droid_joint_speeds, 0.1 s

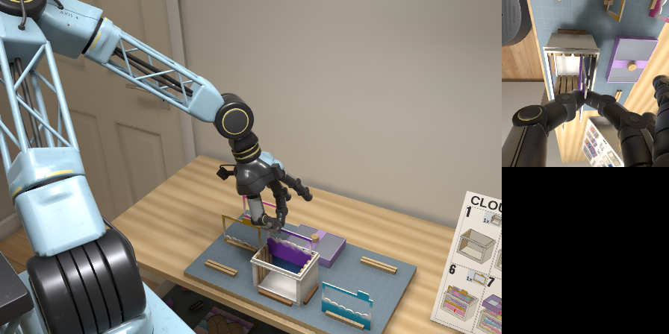R joints -81 50 -69 129 -126 -34 138, 556 141 994, 20 -26 -94, 94 33 11, 0, tips 0 -12 175, 30 99 175, 0 7 177, -30 99 175. Torso joints 575. Base. Camera -124 -613 1767, 54 66 -53, 76 -65 -4

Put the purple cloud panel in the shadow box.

[0.14, 0.08, 0.27, 0.03, 0.24, 0.22, -0.15, 1.00, 0.000, 0.000, 0.000, 0.000, 0.000, 0.000, 0.000, 0.000, 0.000, 0.000, 0.000, 0.000, 0.002, 0.000, 0.000, 0.00]
